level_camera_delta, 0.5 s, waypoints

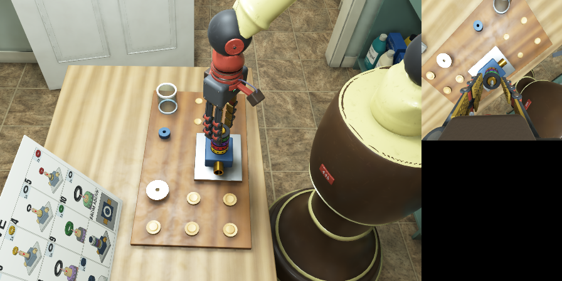R 51 716 577, 0 100 1, 64 -1 77, 46. Camera 864, 3 80 60, 100 -4 0

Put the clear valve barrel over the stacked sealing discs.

R501500500499500499516
